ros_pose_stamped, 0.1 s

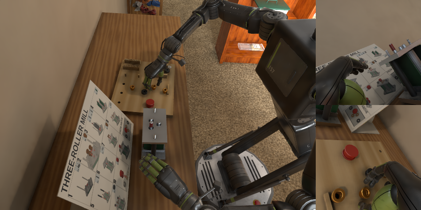R 513 -271 45, 0 0 -100, 90 43 0, 37, tips 15 21 124, 24 73 126, 6 73 125, -10 40 66, -21 39 60. L 581 206 107, 44 -67 -60, -42 44 -80, 96, tips 15 12 123, 21 -106 124, 4 -106 125, -13 -107 122, -28 -104 102. Base. Camera 668 555 839, -14 -65 -74, -99 16 5
right_pose: {position: {x: 0.5127, y: -0.2711, z: 0.0446}, orientation: {x: 0.534, y: 0.845, z: -0.002, w: 0.002}}
right_gripper: {position: 0.0366}
right_thumb: {thumb_x: 0.0151, thumb_y: 0.0214, thumb_z: 0.1240}
right_index: {index_x: 0.0235, index_y: 0.0731, index_z: 0.1257}
right_middle: {middle_x: 0.0065, middle_y: 0.0728, middle_z: 0.1254}
right_ring: {ring_x: -0.0096, ring_y: 0.0405, ring_z: 0.0662}
right_little: {little_x: -0.0214, little_y: 0.0393, little_z: 0.0596}
left_pose: {position: {x: 0.5810, y: 0.2057, z: 0.1071}, orientation: {x: -0.302, y: 0.841, z: -0.437, w: 0.104}}
left_gripper: {position: 0.0960}
left_thumb: {thumb_x: 0.0150, thumb_y: 0.0120, thumb_z: 0.1231}
left_index: {index_x: 0.0211, index_y: -0.1057, index_z: 0.1242}
left_middle: {middle_x: 0.0040, middle_y: -0.1062, middle_z: 0.1253}
left_ring: {ring_x: -0.0125, ring_y: -0.1069, ring_z: 0.1215}
left_little: {little_x: -0.0281, little_y: -0.1044, little_z: 0.1022}
base: {forward: 0.0000, left: 0.0000, turn_left: 0.000}

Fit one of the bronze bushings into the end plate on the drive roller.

right_pose: {position: {x: 0.5126, y: -0.2712, z: 0.0446}, orientation: {x: 0.534, y: 0.845, z: -0.002, w: 0.002}}
right_gripper: {position: 0.0283}
right_thumb: {thumb_x: 0.0151, thumb_y: 0.0244, thumb_z: 0.1240}
right_index: {index_x: 0.0235, index_y: 0.0691, index_z: 0.1257}
right_middle: {middle_x: 0.0065, middle_y: 0.0708, middle_z: 0.1254}
right_ring: {ring_x: -0.0101, ring_y: 0.0405, ring_z: 0.0661}
right_little: {little_x: -0.0209, little_y: 0.0393, little_z: 0.0587}
left_pose: {position: {x: 0.5809, y: 0.2055, z: 0.1070}, orientation: {x: -0.302, y: 0.841, z: -0.437, w: 0.103}}
left_thumb: {thumb_x: 0.0150, thumb_y: 0.0119, thumb_z: 0.1231}
left_index: {index_x: 0.0211, index_y: -0.1056, index_z: 0.1242}
base: {forward: 0.0000, left: 0.0001, turn_left: 0.000}
